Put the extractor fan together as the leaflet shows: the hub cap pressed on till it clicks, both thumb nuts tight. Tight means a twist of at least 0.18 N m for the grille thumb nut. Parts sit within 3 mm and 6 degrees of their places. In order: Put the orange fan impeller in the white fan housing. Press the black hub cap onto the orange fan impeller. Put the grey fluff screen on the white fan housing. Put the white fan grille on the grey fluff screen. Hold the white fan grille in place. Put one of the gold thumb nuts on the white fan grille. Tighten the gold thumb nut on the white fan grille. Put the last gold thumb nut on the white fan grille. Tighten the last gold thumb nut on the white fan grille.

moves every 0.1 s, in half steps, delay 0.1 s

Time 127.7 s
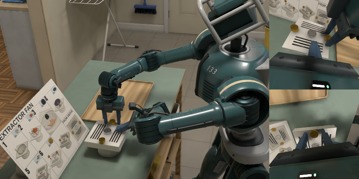C531 R464747584500600501599500483050e508705643 L469746569418554518521500598000e502685491

hold
R497500500 L505522496
R497484500 L508508496
R499466502500498500500 L514490495498500493540
R506444512500492500500 L523460492498500496540e499470492
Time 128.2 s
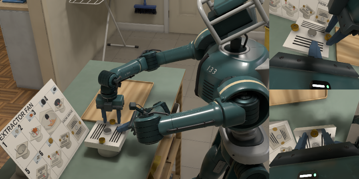C531 R464744584500600501599500483050e508705643 L470746568419556518521500598000e502685491

R517432525500486500500e495450534 L536432492498500499540e498456489
R528442543500476500500e505436558 L555434489500500500540e500462490
R536464556500468500500e521454570 L564448487500500500533
R539484561498466499500e531466572 L554466487
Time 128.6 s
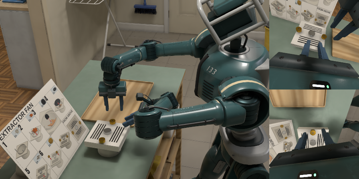C531 R468732591499600501600501497050e508695650 L480734566419556518521500598031e502678489

R541492562500466497500e535472568 L538478493
R541494560500466497500e536482559 L521490495
R537496554500468497500
R528498540498476499500
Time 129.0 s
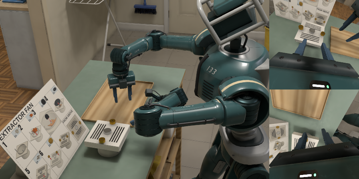C531 R477730604500600500597500522050e515690665 L487729565419556518522500598050e502675489

R520498527500484500500
R509500514500492500500
hold
L500500500
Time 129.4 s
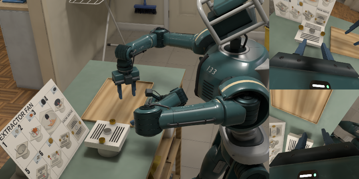C531 R481729609500600499595501533050e521689671 L487729565419556518521500598050e502675489

hold
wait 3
R500498500
hold
hold
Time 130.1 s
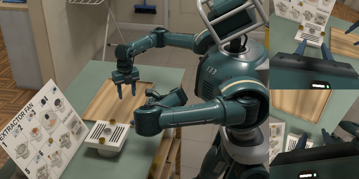C531 R481729609500600500595500532050e521689671 L487729565419556518521500598050e502675489

hold
hold
hold
hold
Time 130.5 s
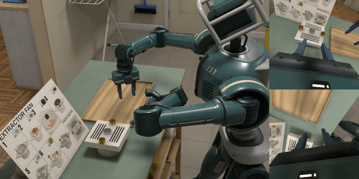C531 R481729609500600500595500532050e521689671 L487729565419556518521500598050e502675489

hold
hold
hold
hold
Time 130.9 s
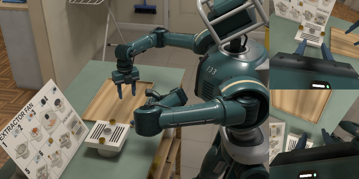C531 R481729609500600500595500532050e521689671 L487729565419556518521500598050e502675489

done
